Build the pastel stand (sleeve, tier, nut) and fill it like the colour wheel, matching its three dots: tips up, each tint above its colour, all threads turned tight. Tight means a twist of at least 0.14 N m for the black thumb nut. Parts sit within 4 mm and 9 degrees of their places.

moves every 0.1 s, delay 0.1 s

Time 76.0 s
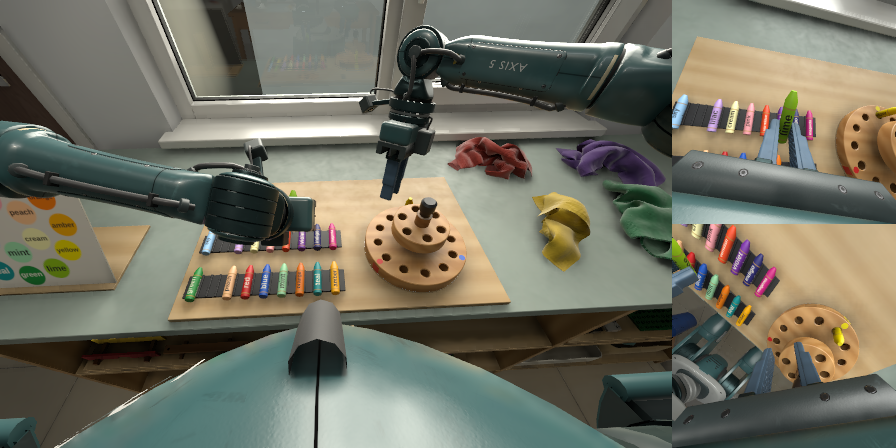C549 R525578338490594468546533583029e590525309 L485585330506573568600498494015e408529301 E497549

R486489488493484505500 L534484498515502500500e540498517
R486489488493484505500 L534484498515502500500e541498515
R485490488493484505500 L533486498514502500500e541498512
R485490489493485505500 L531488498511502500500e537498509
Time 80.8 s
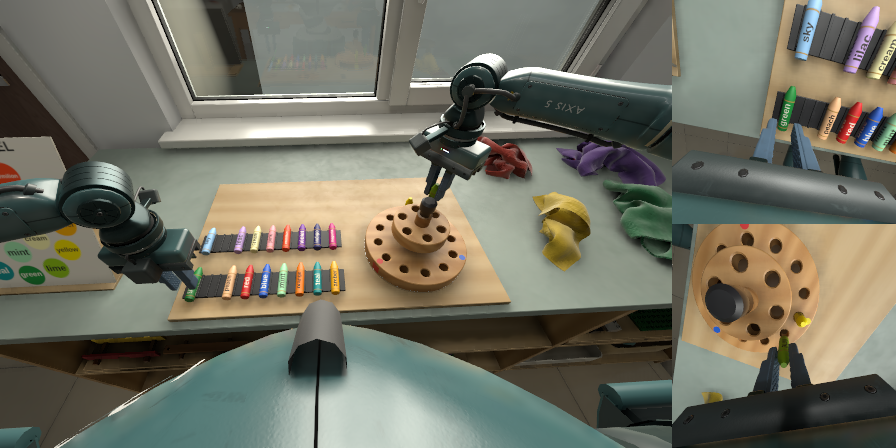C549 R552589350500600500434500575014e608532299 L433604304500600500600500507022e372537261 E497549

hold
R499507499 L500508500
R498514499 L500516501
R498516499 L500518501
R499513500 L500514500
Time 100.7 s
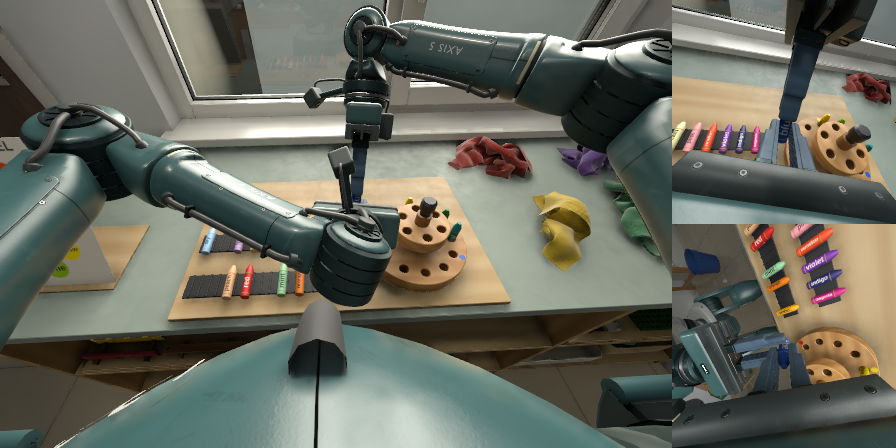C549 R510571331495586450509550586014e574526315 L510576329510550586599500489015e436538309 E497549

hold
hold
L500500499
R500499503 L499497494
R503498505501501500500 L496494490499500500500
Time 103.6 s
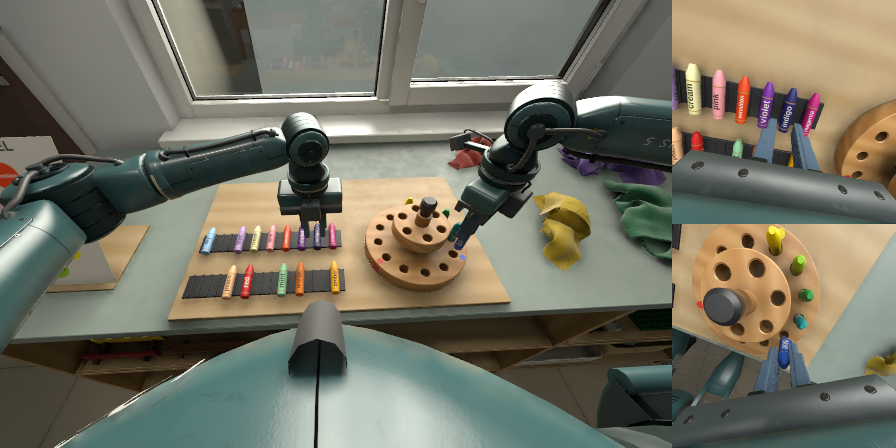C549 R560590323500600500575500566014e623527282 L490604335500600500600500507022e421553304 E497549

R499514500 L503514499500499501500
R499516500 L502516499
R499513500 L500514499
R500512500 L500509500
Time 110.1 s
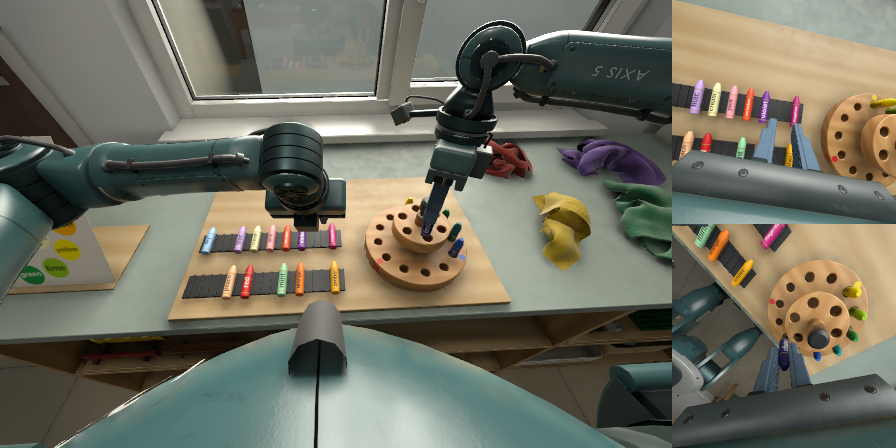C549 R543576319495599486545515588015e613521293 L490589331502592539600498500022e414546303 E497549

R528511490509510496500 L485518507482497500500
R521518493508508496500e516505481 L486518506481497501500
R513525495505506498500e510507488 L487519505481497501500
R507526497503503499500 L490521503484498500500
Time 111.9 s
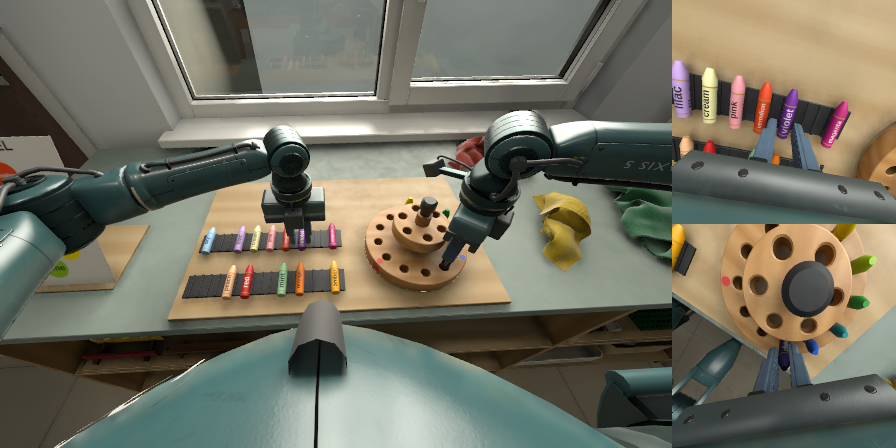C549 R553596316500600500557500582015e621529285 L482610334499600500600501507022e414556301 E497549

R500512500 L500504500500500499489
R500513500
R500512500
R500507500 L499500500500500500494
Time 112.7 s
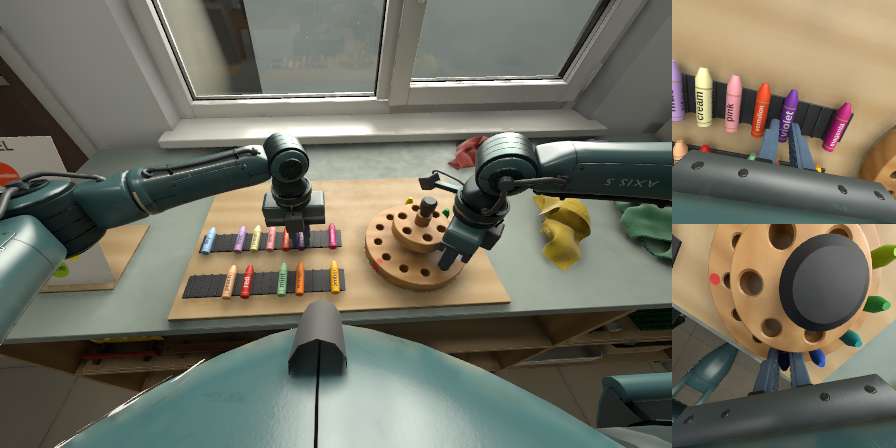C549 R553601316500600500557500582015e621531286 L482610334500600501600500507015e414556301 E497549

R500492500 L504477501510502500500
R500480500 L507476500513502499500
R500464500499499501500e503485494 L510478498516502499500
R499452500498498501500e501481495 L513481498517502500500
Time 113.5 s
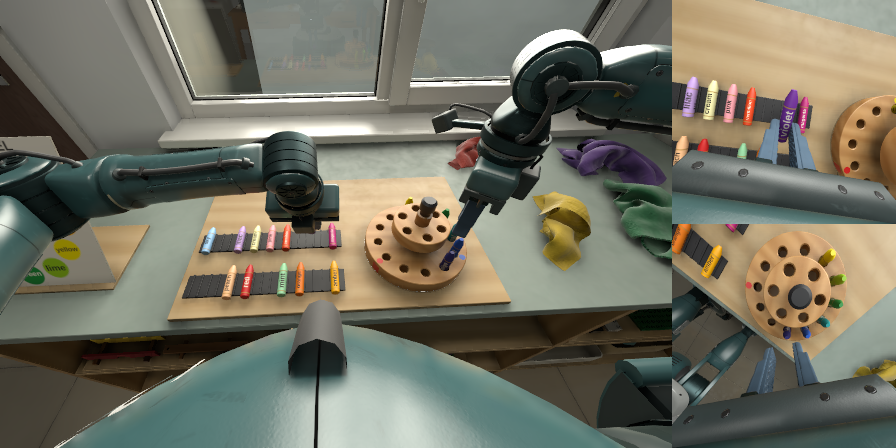C549 R551574317498600496553505585029e620521285 L490594333502591541600498500015e414549303 E497549

R471491511488489504500 L513484497517502500500e510490506
R467497512487488505500 L514483497518502500500e512491506
R464500513487487505500 L514482497518503500500e513492506
R463502514487487505500 L514482496517503500500
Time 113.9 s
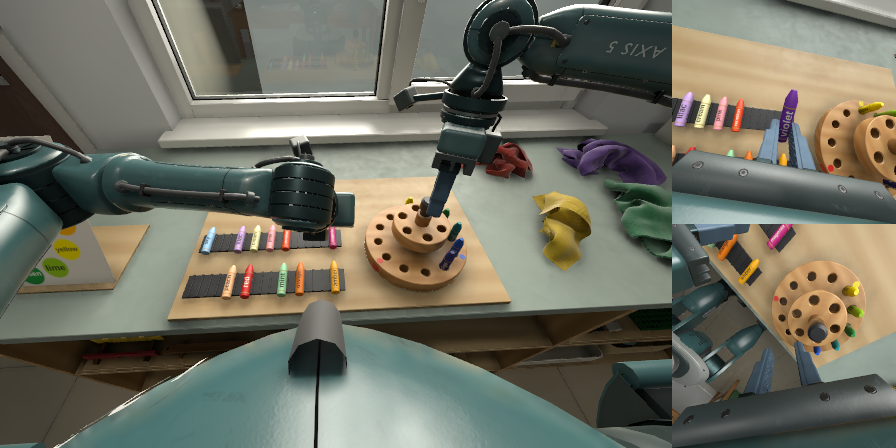C549 R536570322494597475535526590030e605519299 L497586331505575566600498495015e419545305 E497549

R463503514487487505500 L514483496517503500500
R463502515488487505500 L515481496517502499500
R463502514488488505500 L515483496516502499500
R465501512489490505500e457507518 L516486496514502500500
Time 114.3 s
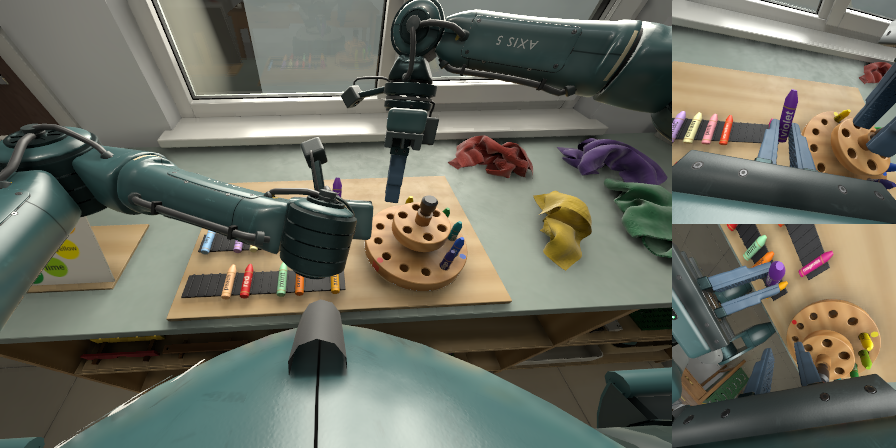C549 R522570328494590458517543589030e591521308 L503578330508559581600499491015e425543307 E497549

R474501508494494503500 L515492497508502500500
R483501504 L513497498
R490501502 L510500499500500500500
R493500501 L507500499
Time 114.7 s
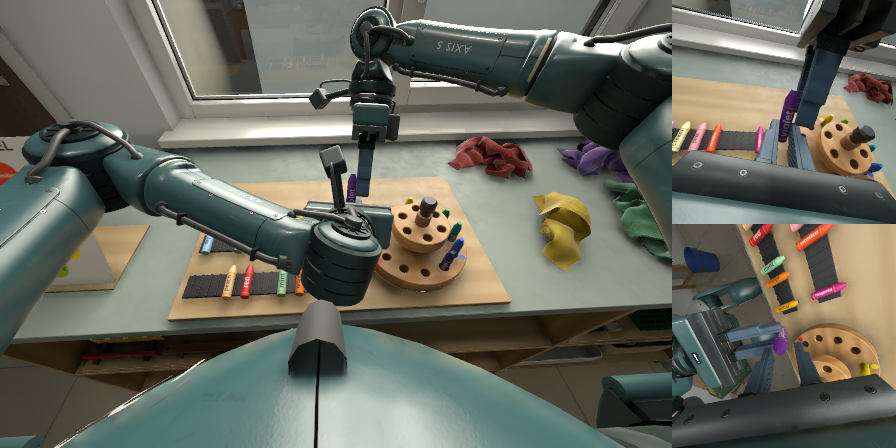C549 R511571331495586450509550586030e575524314 L509576328509550586599500489015e434542309 E497549

R496500500 L504500500
R498500500
hold
hold
R500499501500500500481
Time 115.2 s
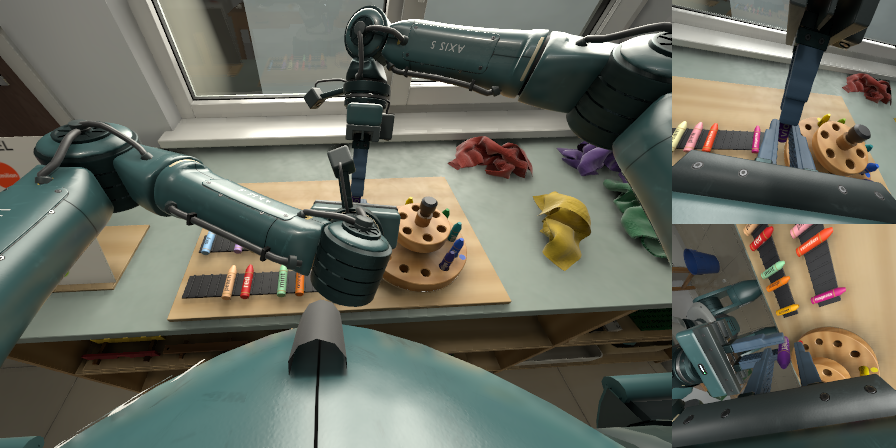C549 R510571331494587450509550586030e574524314 L510576328509550586599500489015e435543309 E497549

hold
hold
hold
R500500500500500500494
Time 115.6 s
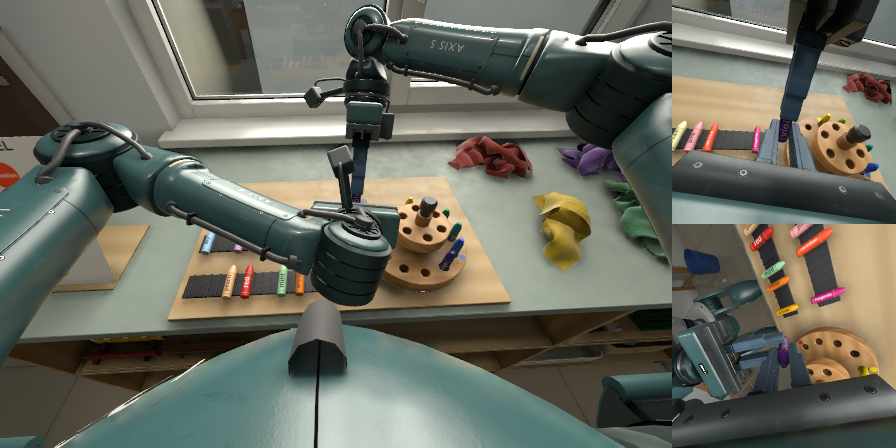C549 R510571331494587450509550586015e574524314 L510576328509550586599500489015e435543309 E497549

hold
R500500500500500500504
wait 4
L500500499500500500510
L500500499500500500507
L500500500
hold
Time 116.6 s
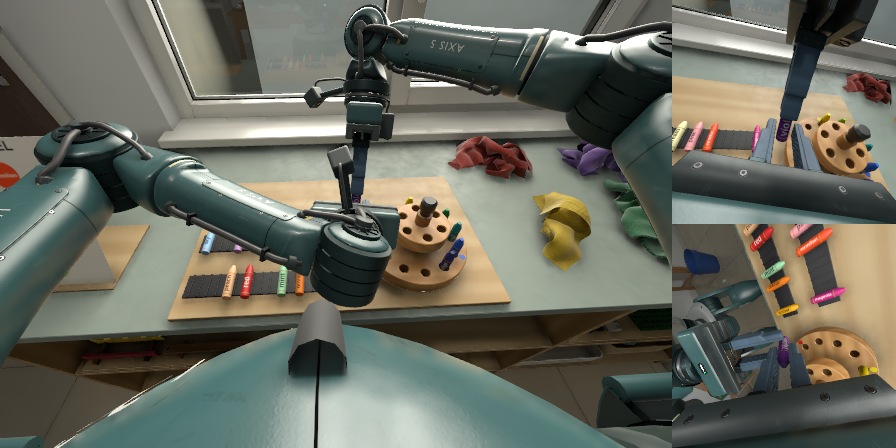C549 R510571331494587450509550586015e574524314 L510576328509550586599500489022e435543309 E497549

R500499502 L500498497
R501499505 L499495491
R505500502502503499500 L492495490496499500500
R512504495504510497500 L481499494490498501500
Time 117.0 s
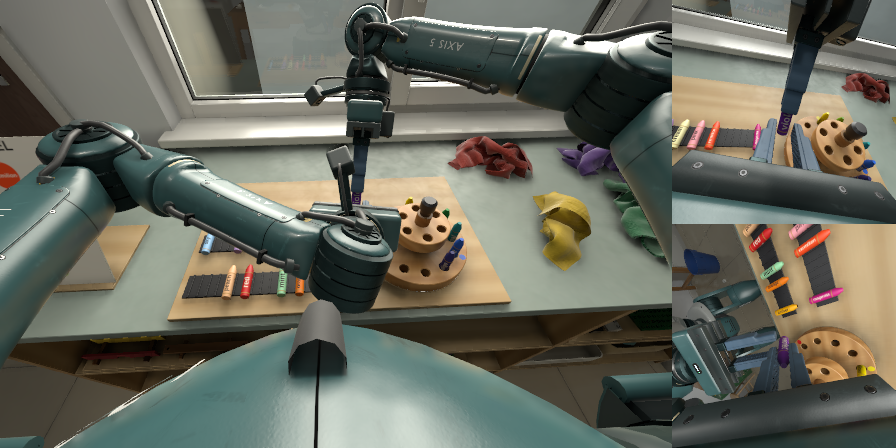C549 R510571332494587450510550586015e574524314 L510574326509551586599500489022e436543309 E497549

R518507490506515495500 L478505499485498501500e473502496
R519508488507516495500 L484510502483498500500e479502495
R519507488507515495500 L491513505483497500500
R519507488507515495500 L496516507483497500500
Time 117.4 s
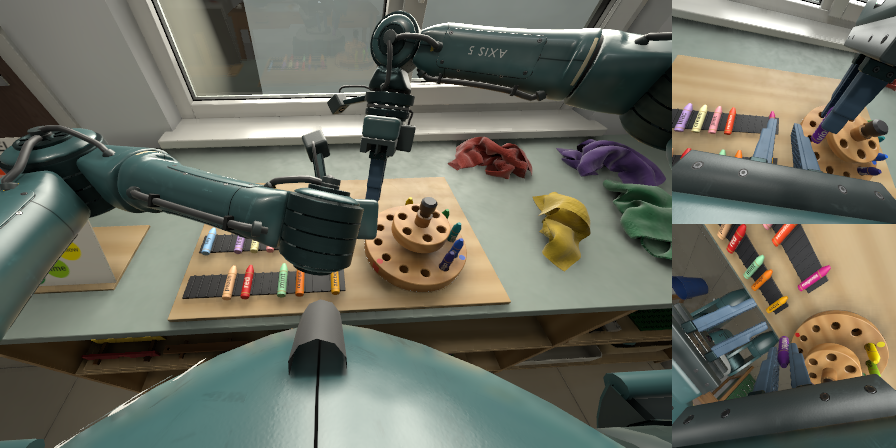C549 R519575327491592462533539586015e589522310 L502578326506571570600498494022e426545307 E497549

R520508487506516495500 L498517508483498500500
R520507487506516495500 L498517508484498500500
R520507488507515495500 L498516508484497501500
R520507488507515495500 L498516508483497501500
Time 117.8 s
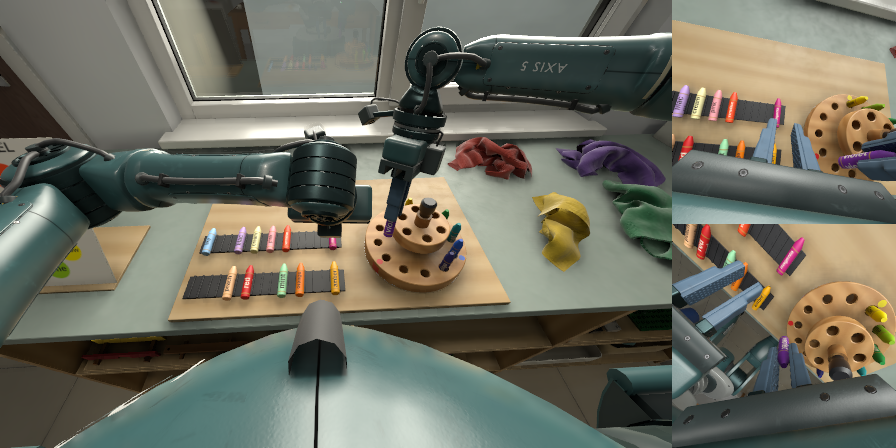C549 R527578322490596474555527579015e600520303 L501586330503586551600498498022e424549306 E497549

R520507489507516495500 L498516507483498500500
R520507489507516495500 L498516507483498500500
R520507488507516495500 L498516507484498500500
R520508488506515495500e517495482 L499515507484498500500
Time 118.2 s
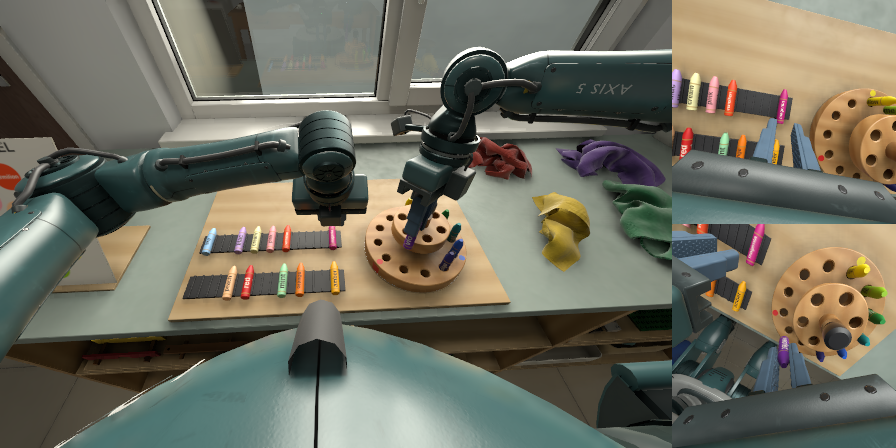C549 R536581317492599487574514565015e610519295 L500593333501596528600498502022e425552306 E497549

R519509489506515495500 L499517506484497501500e507505501
R517511491506515494500 L499518505484497501500
R513514493506514495500 L499519503487498500500
R508518496505511497500 L499520501490499500500
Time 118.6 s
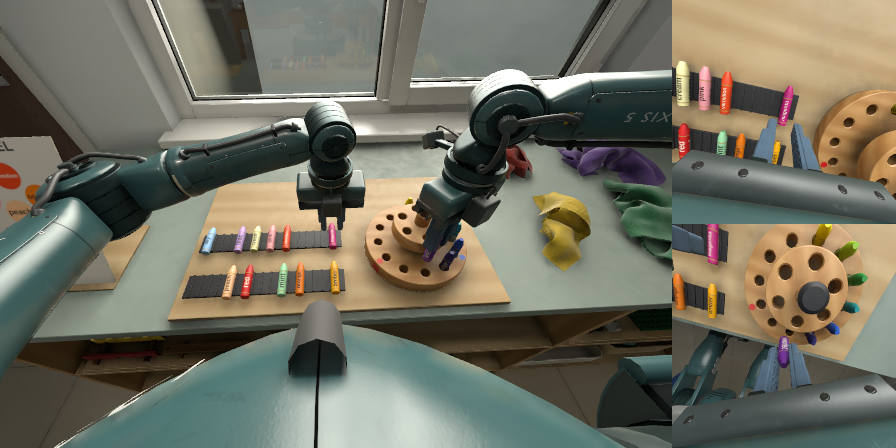C549 R543586313498600497588503548015e615518290 L499600335500600505600500506022e429555306 E497549

R504515498503506498500 L499515501494499500500
R501507500
L500501500
hold
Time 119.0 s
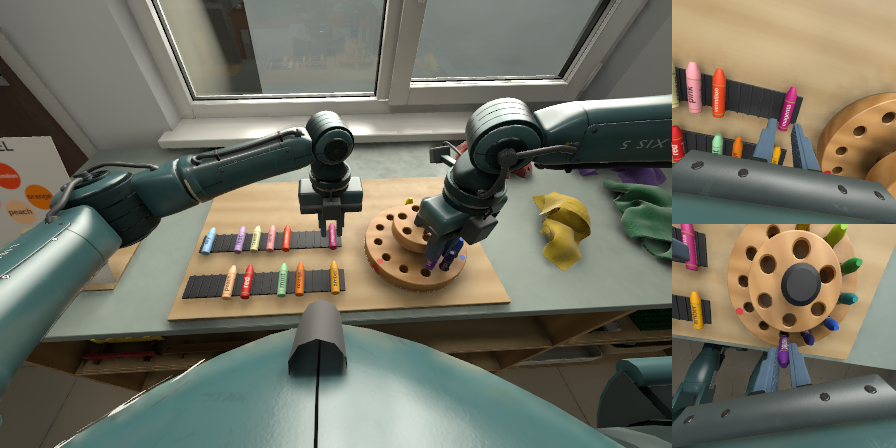C549 R544589312500600500590500543015e615520290 L499604335500600500600500507022e430557306 E497549

hold
hold
R500508500500501500500 L501508499
R500515501 L501516499
R500516501 L500518499
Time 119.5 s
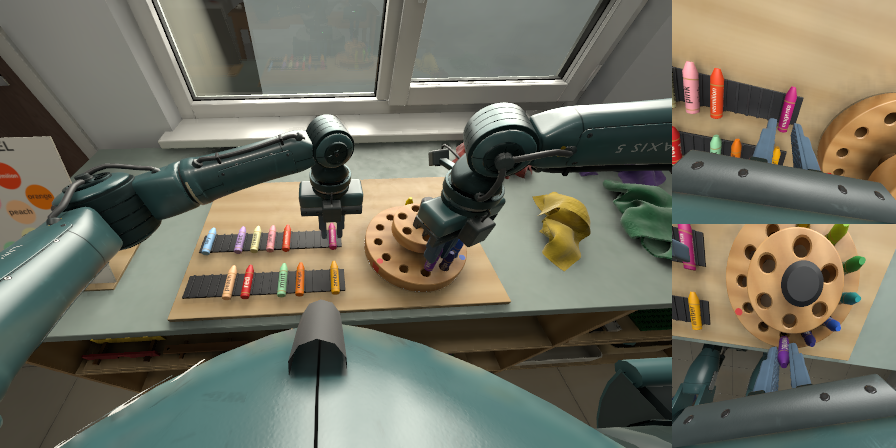C549 R544592312500600500590500543015e615520291 L499606335500600500600500507022e430557306 E497549

R500512501 L500514500
R500511500 L500509500
R500512500 L500504500500500500489
R500513500
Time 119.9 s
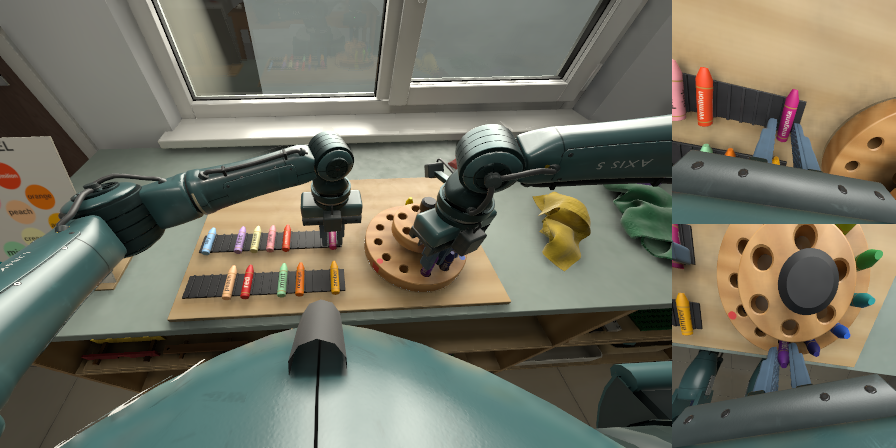C549 R544597313500600500590500543015e614523292 L499612334500600500600500507020e430560305 E497549

R500512500
R500507500
L499500500500500500494
L500500500500500500504
hold
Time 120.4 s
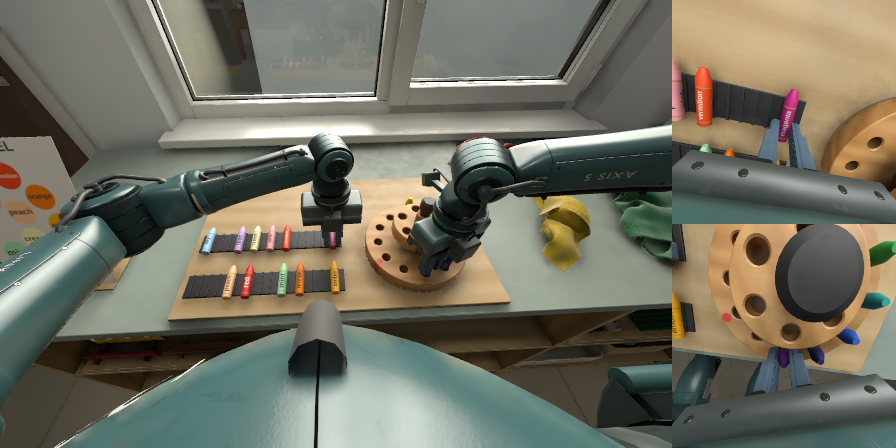C549 R544601313500600500590500543015e614525293 L499612334500600500600500507015e430560305 E497549

hold
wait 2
R500502500500500500510 L499494501502500500500
R500500500500500500507 L499488501504500500500
R500493500499499500500 L501481501507501500500
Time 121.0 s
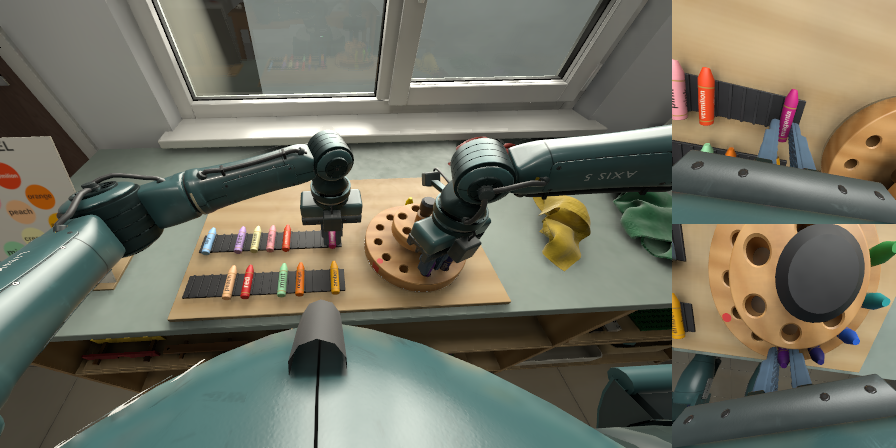C549 R544601313500600500590500543020e614525293 L499610335500600502600500507015e429560305 E497549

R499481500499497501500 L501477500510501500500
R498467501498495502500 L502479499512502500500
R496460503497493502508e500482495 L502484499513502500500e493489502
R492466505496490503500 L502487498514502500500
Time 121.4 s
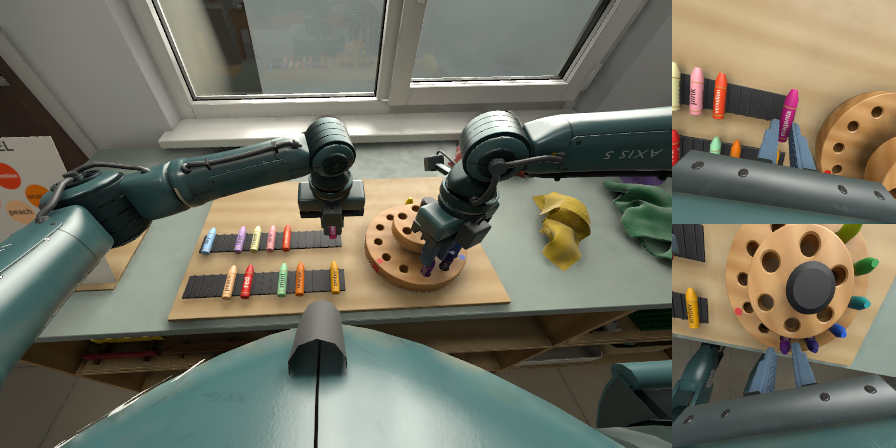C549 R543589313498600497587503549028e615520291 L500601334500598520600499504015e427555306 E497549

R488478506494487504500 L502486498514502500500
R486487507493485505500 L503487497514502500500
R485490509493485505500 L503486497514502499500
R483492509493484505500 L503486497515503499500
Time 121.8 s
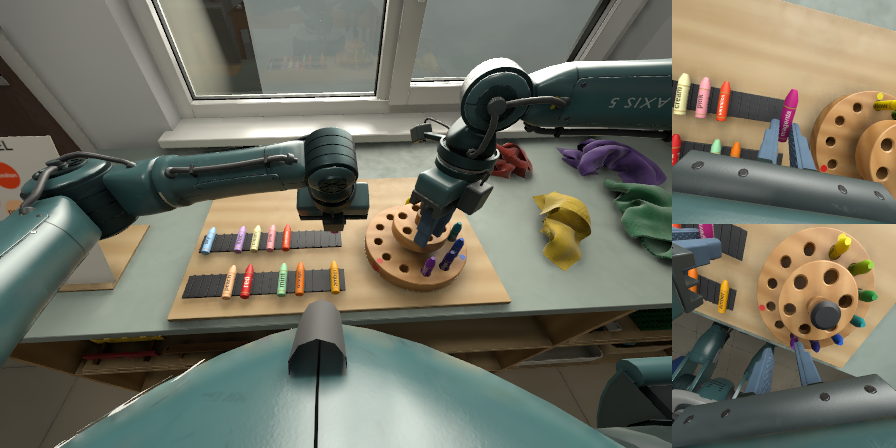C549 R538581316493599487575514565030e610518294 L501594333502592540600498500015e425552306 E497549

R482493510493484505500 L502486497515503500500
R483493511493484505500 L502486497514502500500
R483493511493484505500 L503486497514502500500
R483492511493484505500 L503486497514502500500
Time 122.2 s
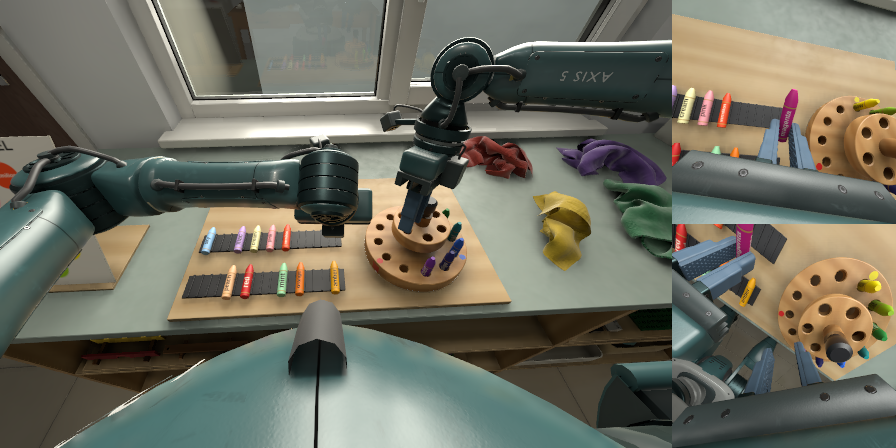C549 R531578320490596476558525577030e605519299 L502589332504582557600498497015e425550306 E497549

R483492511493485505500 L503485497514502500500
R483493510493485505500 L503485496514502500500e505492502
R483493510493484505500 L503485496515502499500e506490502
R483493511493484505500 L503485496515502499500
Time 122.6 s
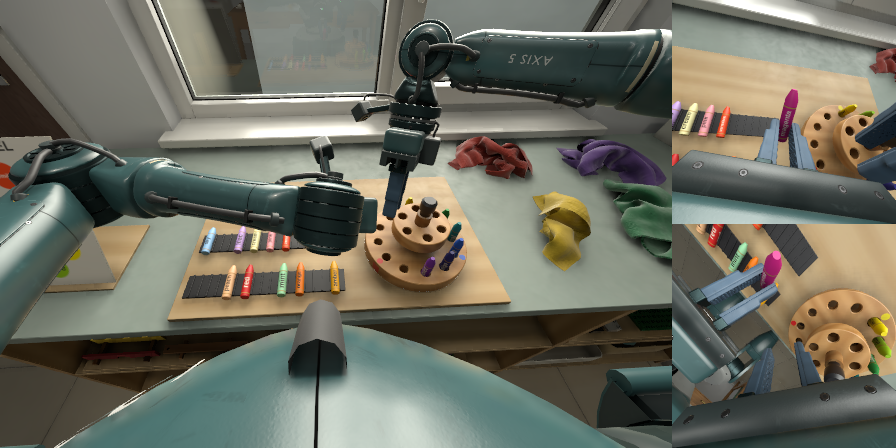C549 R523575325491592461534540586030e592521308 L504582330506566575600499493015e426546307 E497549

R483493511494484505500 L503486496514502500500
R483493510494485505500 L507488496512502500500
R483494509494487505500 L511490496509502500500
R484497506 L511494498505501500500
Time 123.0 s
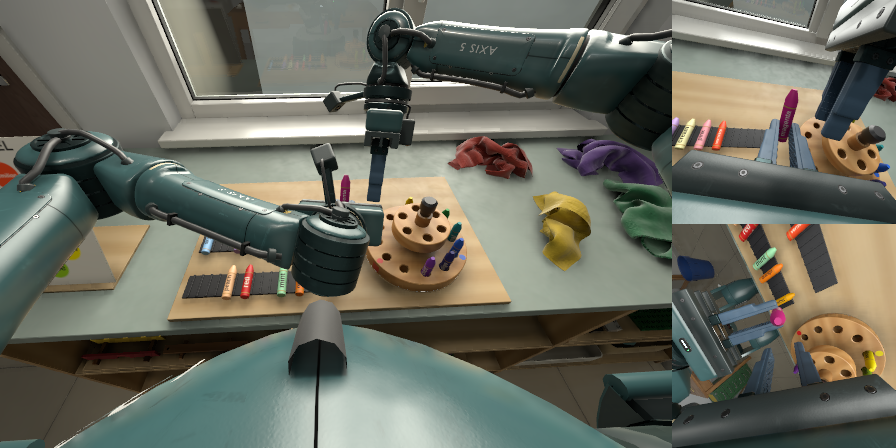C549 R515571330494587451511550586030e580524313 L507576329509551585599500489015e431544308 E497549

R486499503499498501500 L510498499
R490499502 L507500499
R493500501 L505500499
R496500500
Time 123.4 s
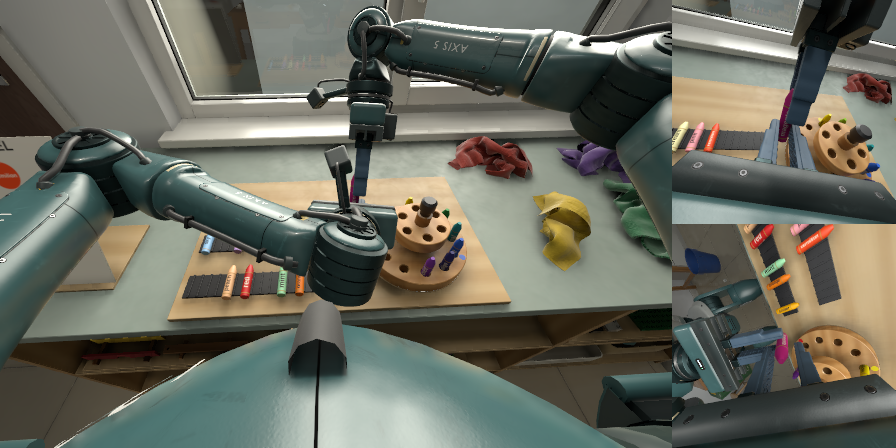C549 R510571331494586450509551586030e575524314 L510576328509550586599500489015e434544309 E497549

R498500500 L501500500
hold
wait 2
R501500501500500500481
R501499501
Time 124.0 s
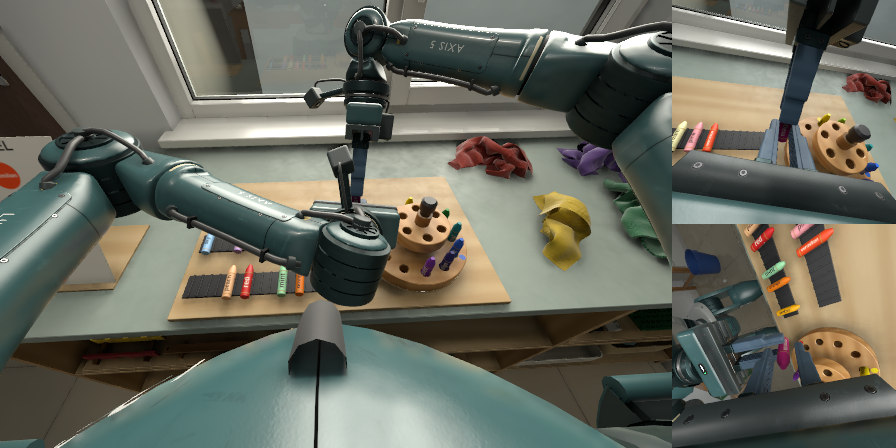C549 R510571331494586450509550586030e574524314 L510576328509550586599500489015e435545309 E497549

hold
hold
R500500500500500500494
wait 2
L500500500500500500510
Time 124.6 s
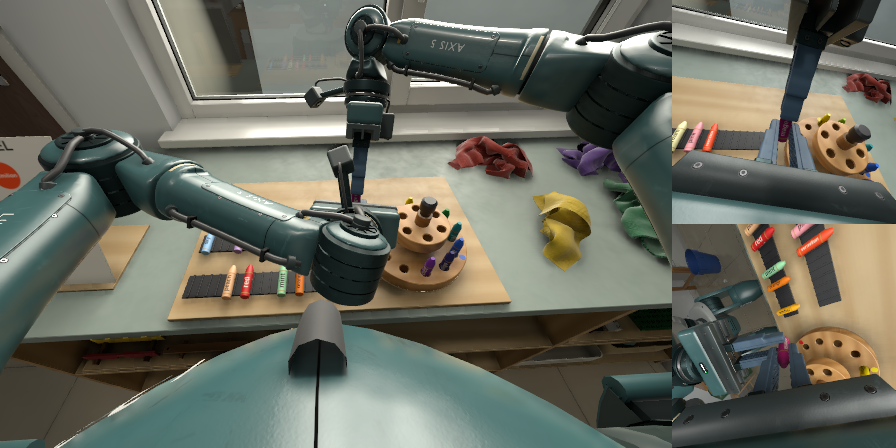C549 R510571331494586450509551586015e574524314 L510576328509550586599500489015e435545309 E497549

L500500500500500500507
hold
hold
R500500502 L500498497
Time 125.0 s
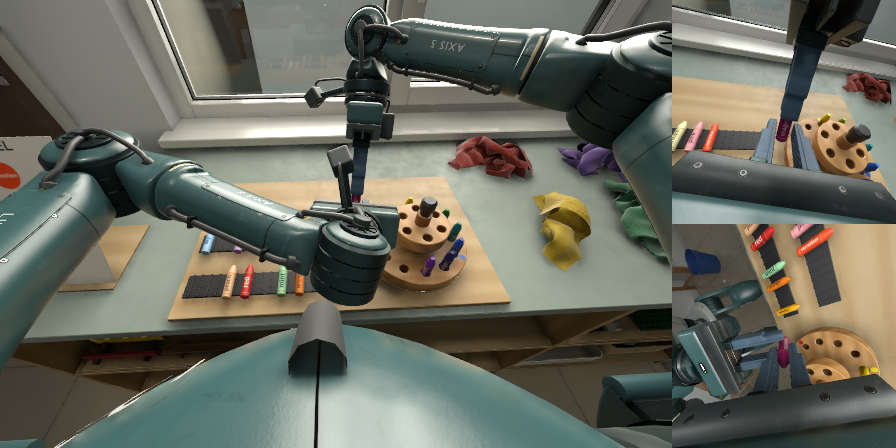C549 R510571331494586450509550586014e574524314 L510576328509550586599500489022e435545309 E497549

R500499505 L499495491
R504501502503497500500 L492498487496499500500
R511505495507491501500 L478508488489498501500e482501497
R516507489509487503500 L468516489483497501500e469494495
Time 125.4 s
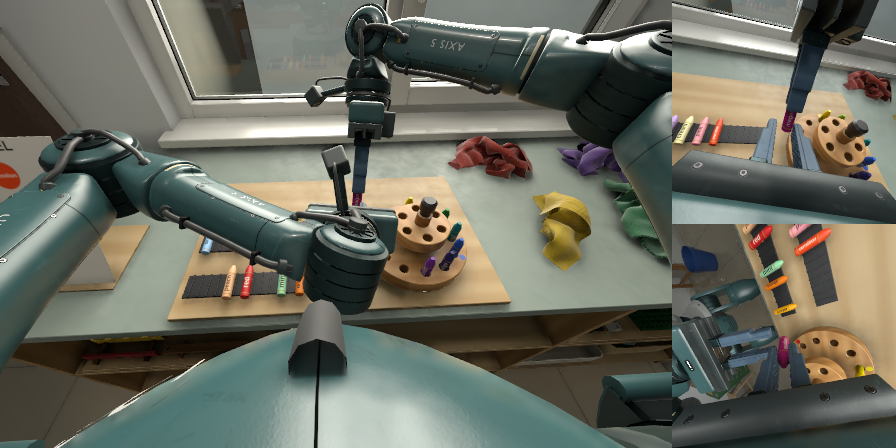C549 R511571331496588452506548588014e574524314 L508575324509554584599500490022e434545309 E497549

R517508488509485503500e523495492 L465517488481497500500e463493492
R517509488509485503500 L465516488481497500500e461500489
R517509487509486503500 L465516488481497501500
R517508488509486503500 L466517488481497501500
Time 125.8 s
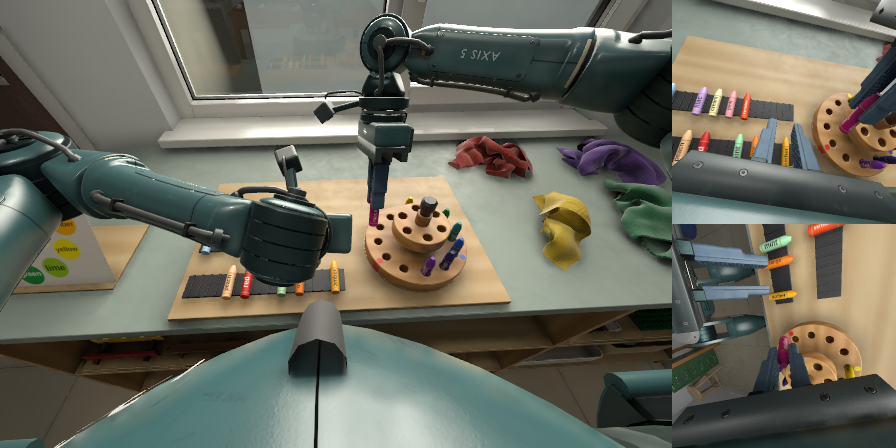C549 R520576326501594466481534592014e587522310 L491583319505577563600498495022e415544304 E497549

R516508488510485503500 L466517487481497501500
R516508488510485502500 L466516487481497500500
R516508488509486502500 L466515487481497500500
R516508488509486503500 L466515487482497501500e467500477
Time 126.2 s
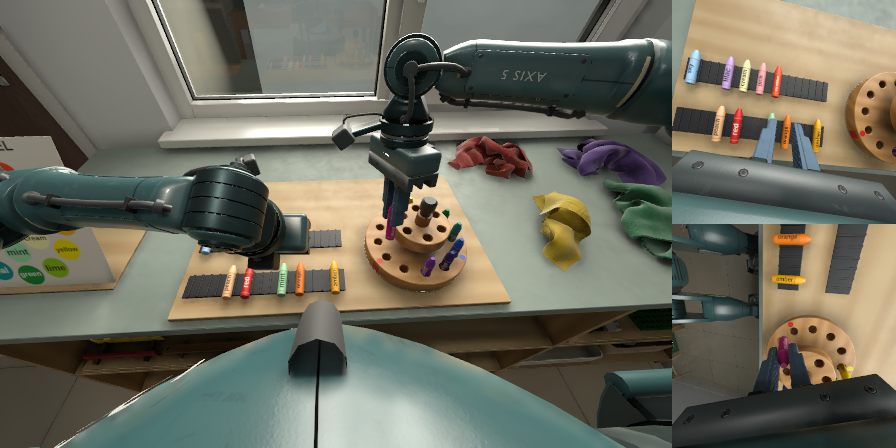C549 R526579321503598479462521590014e594523307 L478589314503591542600497500022e403547297 E497549

R516509488509486503500 L466515487481497501500
R515510489509486502500 L468515488481497501500
R513513491509486502500 L471517489482497500500
R510516493507488502500 L478520491484498501500
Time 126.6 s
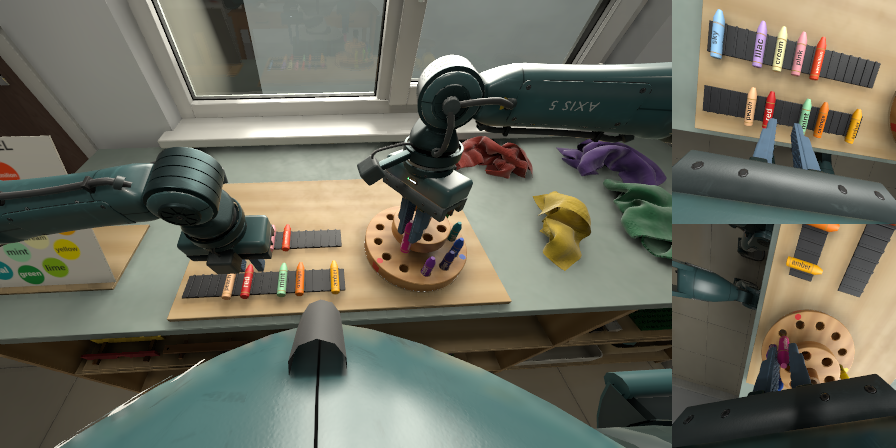C549 R533584316502600495441505581014e605525300 L462597308501599513600499505022e388548284 E497549

R505518496505491502500 L487522493487498501500
R502515499503495501500 L495517497492499500500
L498508499
R500501500
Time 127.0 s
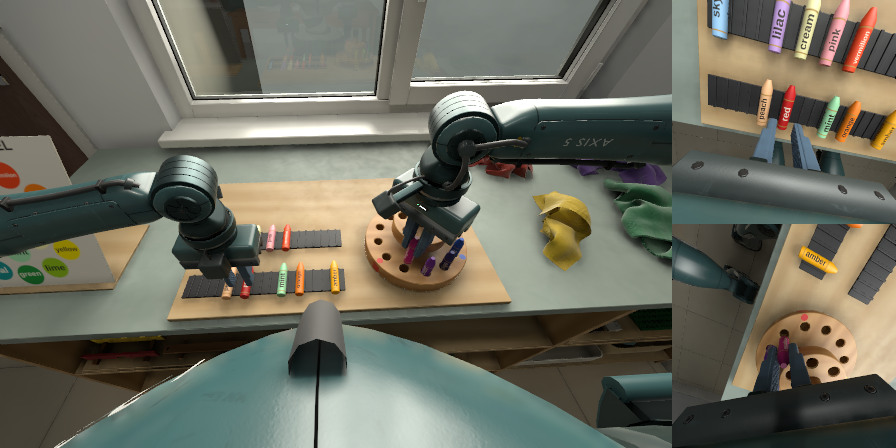C549 R535589315500600500434500575014e608528299 L459604306500600500600500507022e387551282 E497549

hold
hold
hold
R500508500 L501508501
R499515500e498503502 L501516501500499501500
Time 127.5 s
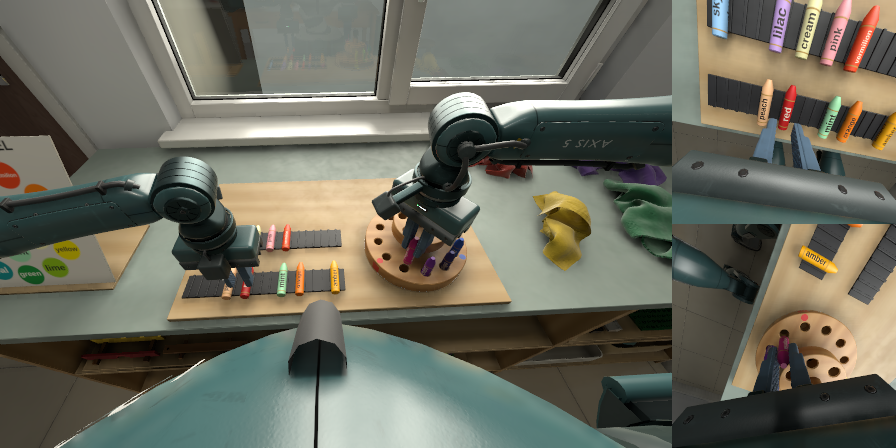C549 R535590315500600500434500575014e608528299 L458604306500600500600500507022e386551282 E497549

R499516500 L501518501
R500512500 L500514501
R500512499 L500508500
R500512500 L500503500500500500489
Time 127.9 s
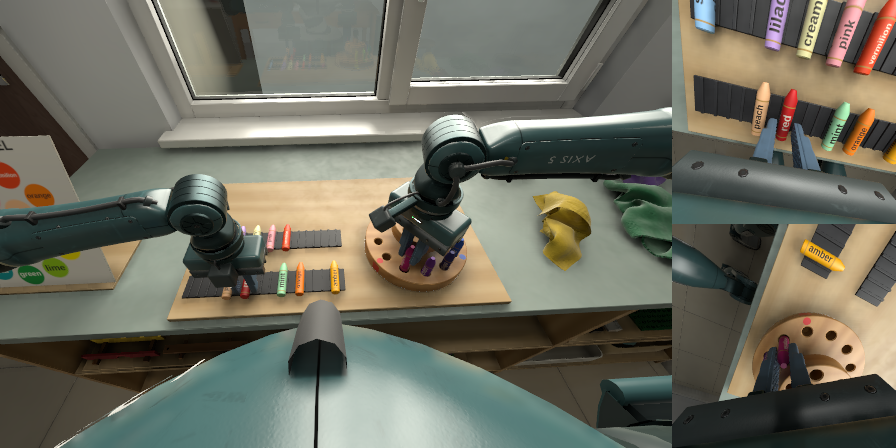C549 R534597315500600500434500575014e607530300 L459611306499600500600501507022e387554282 E497549

R500513500 L500501500
R500512500
R500507500 L500500500500500500494
hold
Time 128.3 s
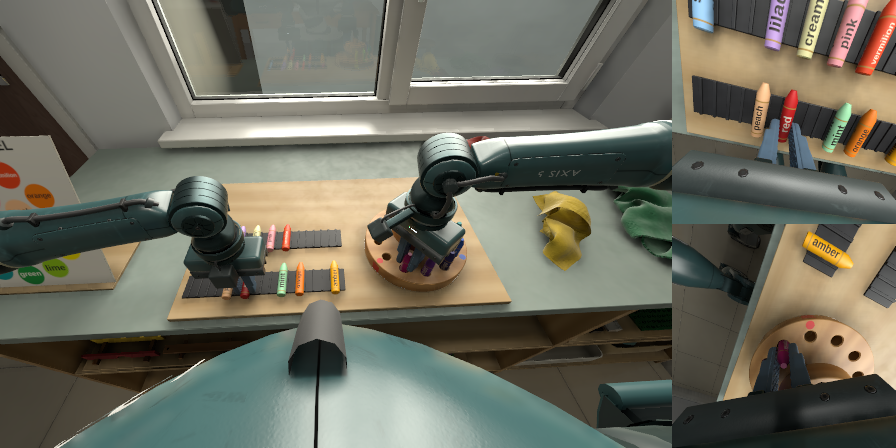C549 R534601315500600500434500575015e607532300 L459611306499600500600501507015e387554282 E497549

hold
R500502500500500501510 L500492501503501500500
R500500500500500500507 L501483502506501500500
R500491499499501500500 L507477505510501500500
R500480500498503499505 L514476508514502499500
